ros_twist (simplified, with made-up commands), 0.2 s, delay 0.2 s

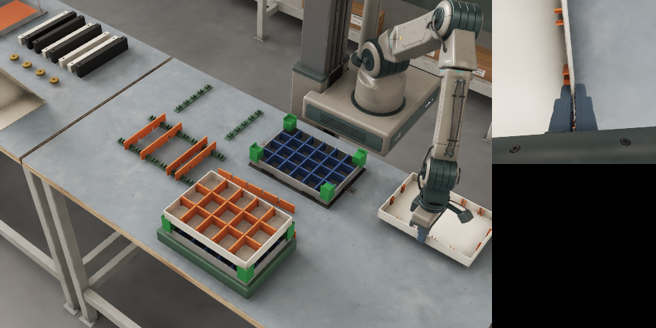R 409 -377 36, 0 -1 -100, -3 -100 1, 3. Base. Camera 723 -1505 1345, -44 57 -70, 79 61 0

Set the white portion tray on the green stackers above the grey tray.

twist: {linear: {x: -0.137, y: -0.005, z: 0.122}, angular: {x: 0.00, y: 0.00, z: 0.00}}
gripper: {position: 0.000}
cmd_vel: {linear: {x: 0.000, y: 0.000}, angular: {z: 0.00}}
